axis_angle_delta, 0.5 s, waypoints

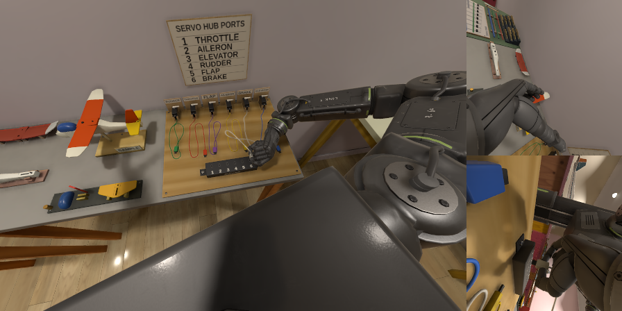R 310 -179 47, 21 87 -46, -95 28 11, 3, tips 14 27 90, 16 48 91, 5 38 52, -9 36 47, -18 35 43. L 460 211 361, 68 -69 -25, -56 -71 43, 81, tips 13 10 103, 18 -89 104, 3 -89 105, -11 -90 102, -24 -88 86. Base. Head -26 60. Camera 112 -29 491, 44 -21 -87, -43 -90 0

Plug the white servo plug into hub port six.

right position: 0.1 0.3 -0.5; rotation: 0.85 0.53 0.00 1.8; gripper: 0.0; thumb: 0.1 0.6 -0.3; index: 0.1 -0.6 -0.3; middle: 0.0 0.0 0.0; ring: 0.0 0.0 0.0; little: 0.0 0.0 0.0
left position: 0.0 0.0 0.0
base: 0.0 0.0 0.0
head: 0.1 -0.2
